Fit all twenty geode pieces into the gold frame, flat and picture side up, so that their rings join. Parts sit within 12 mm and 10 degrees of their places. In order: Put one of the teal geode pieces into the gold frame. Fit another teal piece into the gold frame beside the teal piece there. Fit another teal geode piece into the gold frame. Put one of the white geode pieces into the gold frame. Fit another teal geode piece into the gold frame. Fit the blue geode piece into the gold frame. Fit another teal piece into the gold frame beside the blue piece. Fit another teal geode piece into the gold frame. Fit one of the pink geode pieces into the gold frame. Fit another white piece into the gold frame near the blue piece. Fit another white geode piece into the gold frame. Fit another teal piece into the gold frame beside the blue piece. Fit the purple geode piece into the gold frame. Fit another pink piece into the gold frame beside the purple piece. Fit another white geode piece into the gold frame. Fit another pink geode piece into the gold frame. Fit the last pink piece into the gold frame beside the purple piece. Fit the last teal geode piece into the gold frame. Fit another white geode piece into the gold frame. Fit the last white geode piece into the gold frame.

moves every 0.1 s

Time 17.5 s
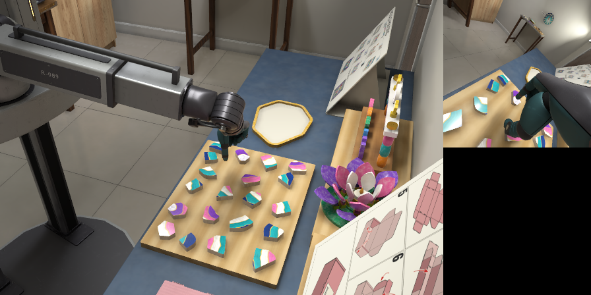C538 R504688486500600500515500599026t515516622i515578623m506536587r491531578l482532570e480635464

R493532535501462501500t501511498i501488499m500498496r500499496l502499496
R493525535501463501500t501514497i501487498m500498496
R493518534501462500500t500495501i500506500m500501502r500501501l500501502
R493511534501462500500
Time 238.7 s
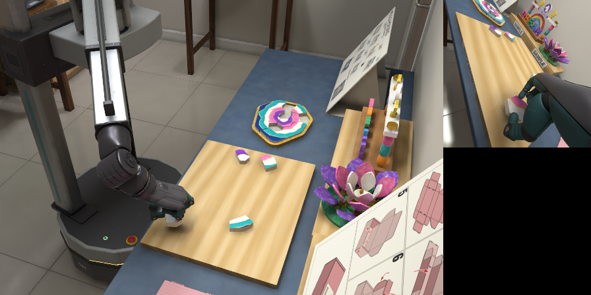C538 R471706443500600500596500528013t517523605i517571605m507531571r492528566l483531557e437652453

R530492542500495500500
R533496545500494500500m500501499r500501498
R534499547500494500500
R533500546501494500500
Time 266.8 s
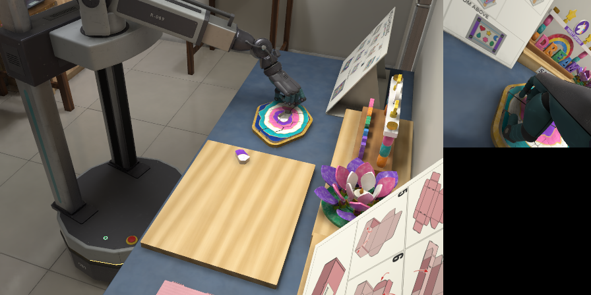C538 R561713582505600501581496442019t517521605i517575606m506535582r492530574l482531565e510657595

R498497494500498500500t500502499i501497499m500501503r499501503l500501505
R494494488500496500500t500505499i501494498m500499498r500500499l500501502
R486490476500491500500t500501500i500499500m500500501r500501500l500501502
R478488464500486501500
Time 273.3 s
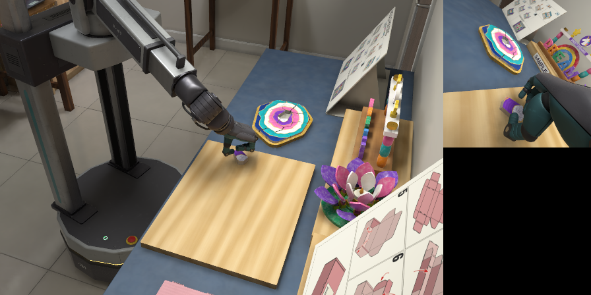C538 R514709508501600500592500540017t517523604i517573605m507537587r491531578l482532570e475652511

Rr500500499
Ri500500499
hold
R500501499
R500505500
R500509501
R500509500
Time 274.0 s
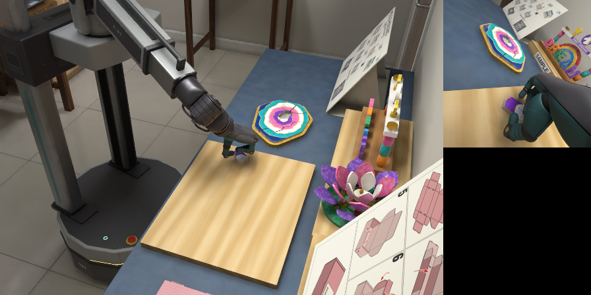C538 R514711508500600500592500540017t517523604i517573605m507537587r491531578l482532570e475654512

R500506500
hold
R500501500t500502499i500499500
R500501499t501505499i501495500
R500502499t501508500i501492500
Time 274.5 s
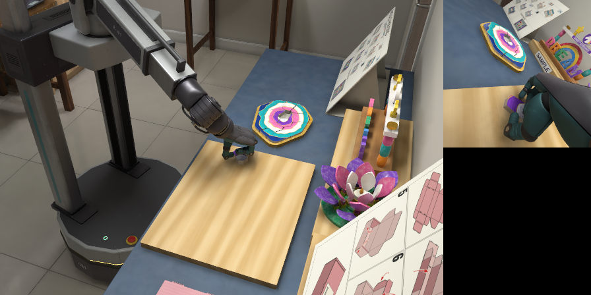C538 R514712508501600500592500540016t517524604i517572605m507537587r491531578l482532570e475655512

Rt500509500i501490499
Rt500501500i500499500m500499499r500500499l501500500
Rt500502498i500499498m500498496r500499496l501500497
Ri500498498l501499496
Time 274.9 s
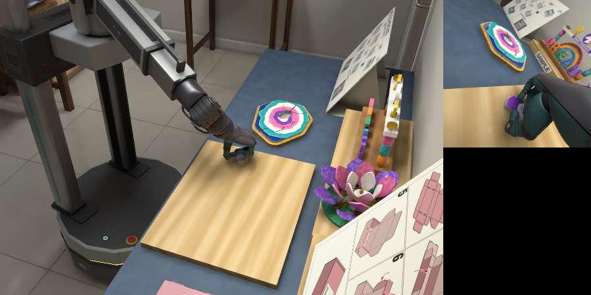C538 R514712508501600500592500540008t518528604i518567605m507536585r491531578l482532569e475655512

Rt501505498i501495498m500498496r500499496l501499496
Rt500506499m500498496r500499496l501499496
Rt500506498i501494498m500498496r500499496l502500496
Rt500507497i501494498m500499496r500499496l502500496
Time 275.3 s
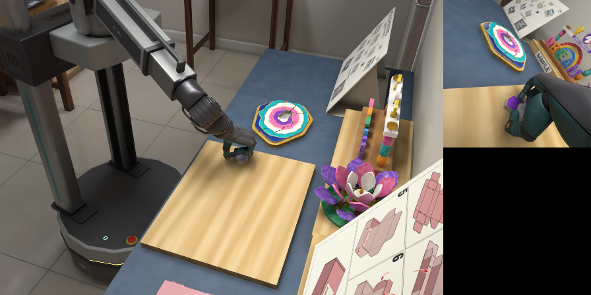C538 R514712508501600500592500540007t518528604i518567604m507533580r492530573l483531564e475655512

Rm500499496r500499496l501500496
Rm500499496r500499496l500499496
R501500500i501493498m500499496r500499496l500500497
R501498500m500499496r500499496l500500497
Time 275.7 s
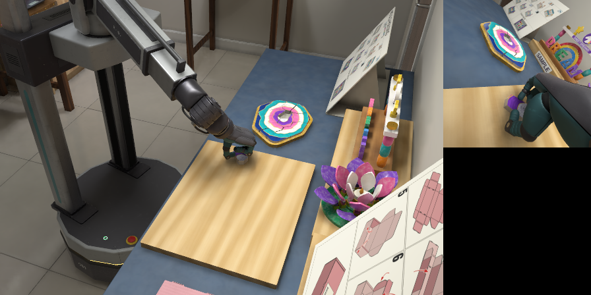C538 R514712508501600500592500540006t518529604i518567605m507532575r492528569l483530559e475655512

R501495500
R504491504500503500500m500500497r500500497
R509487511500506500500
R516486522500511500500
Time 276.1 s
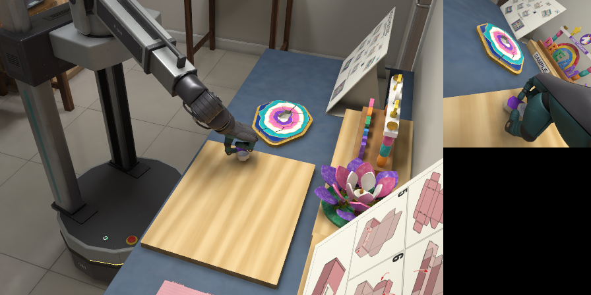C538 R516709511500600500593500536006t518529604i518567605m507532572r492528566l483531557e475652515

R523487531500516500500t500506498m500501498r500501498
R528491538500519500500
R531495542500521500500
R531498543500522500500
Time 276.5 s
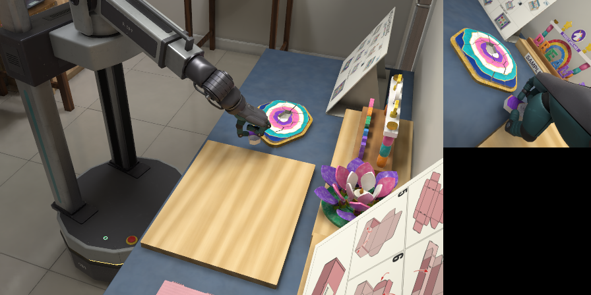C538 R526705526500600500599500511006t518529604i518567605m507533570r492529565l483531556e481648534

R531500543500523499500
R531500543500523499500
R532500543500522499500
R532501544500522499500
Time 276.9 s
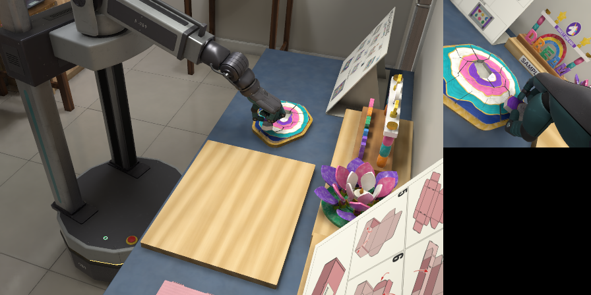C538 R538705542500600499598500482006t518529604i518567605m507533570r492529565l483531556e490648557

R532502543500522499500
R531504542500522499500
R528507538501521499500
R522509530501517499500
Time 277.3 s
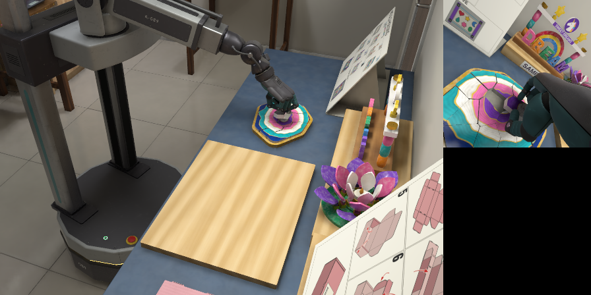C538 R552707562501600499587499450006t518529604i518567605m507533570r492529565l483531556e503650577

R516509521500512499500
R509508511500507500500
R504506503
R501503500
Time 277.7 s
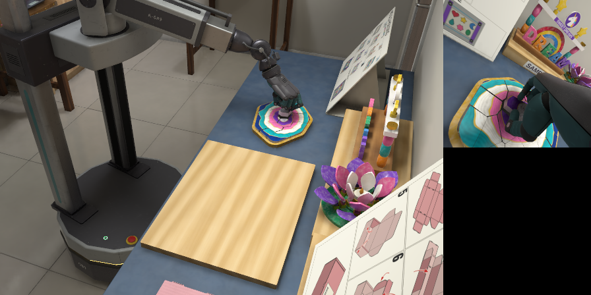C538 R557710568501600499580499440006t518529604i518567605m507533570r492529565l483531556e508653585

hold
hold
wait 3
R499500498
hold
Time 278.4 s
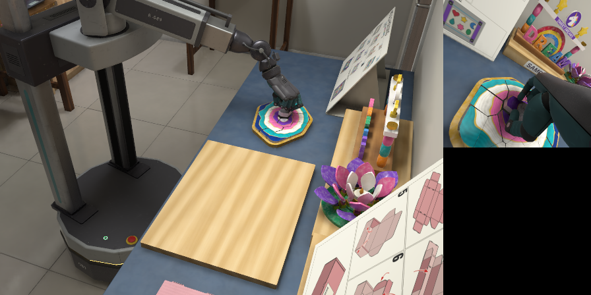C538 R557710568501600499580499440006t518529604i518567605m507533570r492529565l483531556e508653585

hold
R500499498
hold
R500500499
R500502499502499498500
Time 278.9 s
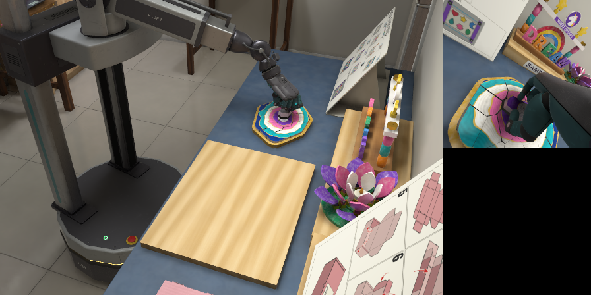C538 R557710568501600499580499440006t518529604i518567605m507533570r492529565l483531556e508653585

R499502499503498496500
R499503499502499496500
R500504499
R501505499
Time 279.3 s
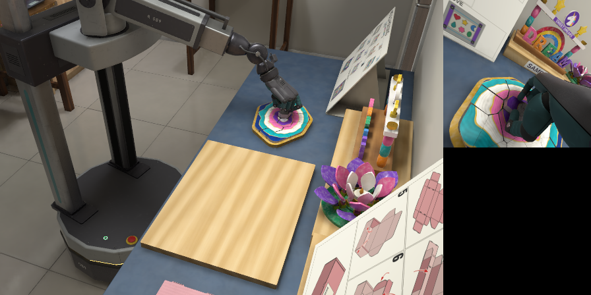C538 R557711568505600502581497441006t518529604i518567605m507533570r492529565l483531556e506655584

R500505499
R500504499
R500503499
hold
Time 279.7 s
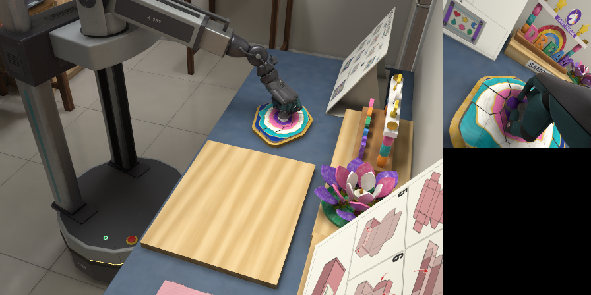C538 R557713568505600502581497441006t518529604i518567605m507533570r492529565l483531556e506656584

hold
hold
R500500498t500503499i500496498
R500501498t500499500i500499500r500500501
Ri500501500r500499500
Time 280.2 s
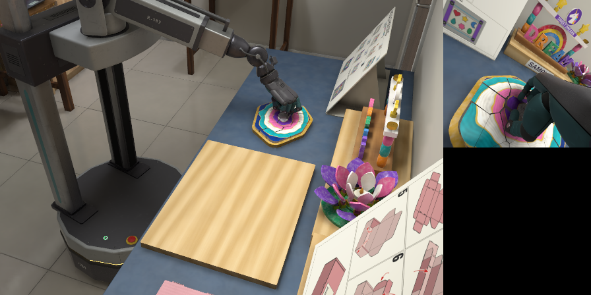C538 R557713568505600502581497441006t518528604i518567605m507533570r492529565l483531556e506656583

Rt500499500r500500499
Rt500498500i500503500m500500502r500500501l500500502
Rt500496500i500504500m500501508r500500503l500500506
Ri499503500m500501511r499502506l500499507
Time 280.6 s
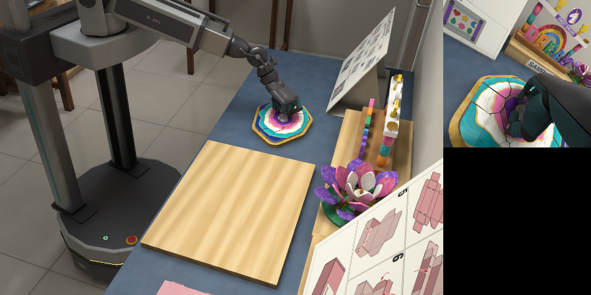C538 R557714568505600502581497441010t518526604i518569605m507533572r492528567l483531558e506657583

Rm500502511r499502506l500501508
Rm499503508r499501504l500501505
Rm499502506r500501503
Rm500501503r500501503l500501502
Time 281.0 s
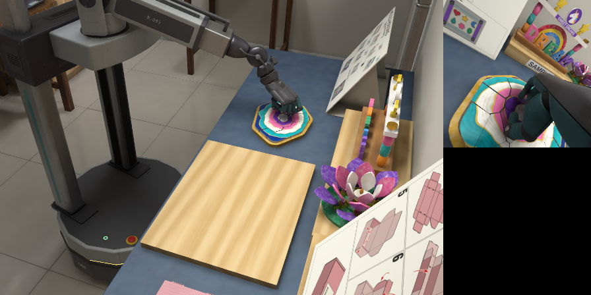C538 R557714568505600502581497441014t518524604i517571605m506535584r491530574l482531565e506657583

Rm500501502r500501503l500501502
Rr500501503l500501502
Rm500501501l500501504
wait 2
R500497499
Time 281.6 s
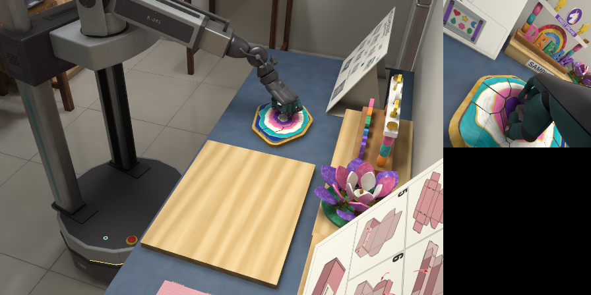C538 R557714568505600502581497441015t518524604i517571605m506536586r492532578l482532570e506657583

R500493499t499499500i500502500l500500501
R499487497t499496501i500505500
R496483492t499493503i499508501
R490479480500501501500t498489506i498510506
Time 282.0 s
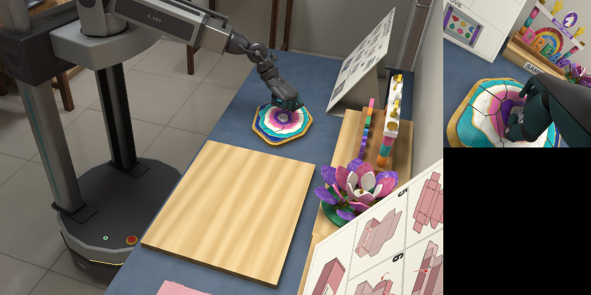C538 R556709567505600502581497441021t517520605i517576606m506536586r492532578l482532570e505652583

R484476467500502501500t498488510i498511510
R478474454500502502500t499489512i499511513
R474474446500503502500t500491511i500510510
R472477442499503502500t500490507i501510505
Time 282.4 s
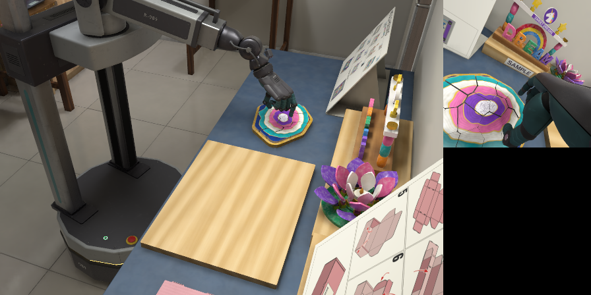C538 R547698550503600502579499439042t515506619i515590620m506536586r492532578l482532570e499643569

R472480442499503502500t501489503i501509500
R474484446499503502500t500488501i500509498
R477489454499503502500t501490500i500507498
R485494469t499494500
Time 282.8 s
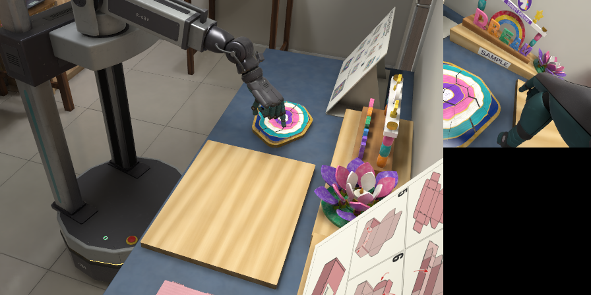C538 R537692530501600501577500436059t516494622i516600620m506536586r492532578l482532570e491637553

R491498481499501501500
R497500491
hold
hold
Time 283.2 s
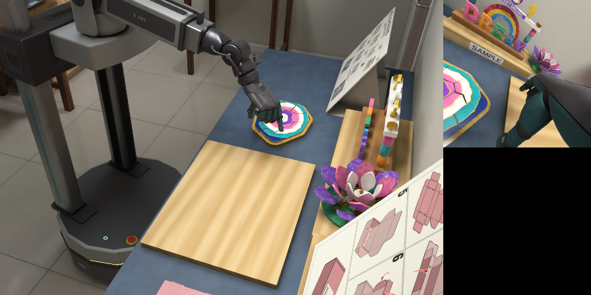C538 R534691523500600500576500435065t515490622i516603619m506536586r492532578l482532570e489636550

hold
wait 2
R500501500
hold
hold
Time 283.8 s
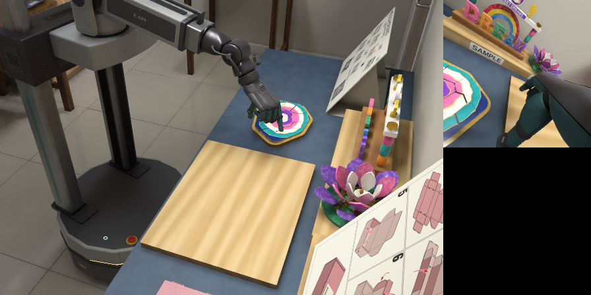C538 R534691523500600500576500435065t515490622i516603619m506536586r492532578l482532570e489637550

hold
hold
hold
hold
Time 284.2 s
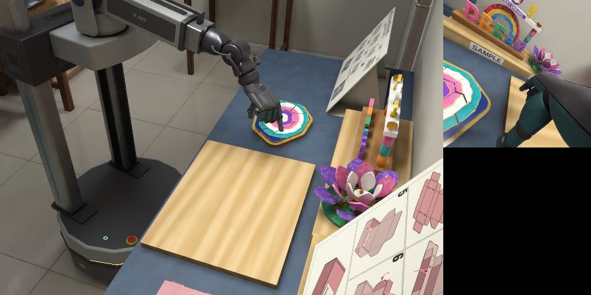C538 R534691523500600500576500435065t515490622i516603619m506536586r492532578l482532570e489637550

hold
hold
hold
hold
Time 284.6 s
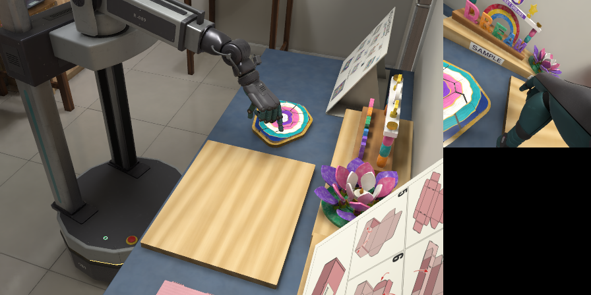C538 R534691523500600500576500435065t515490622i516603619m506536586r492532578l482532570e489637550

done
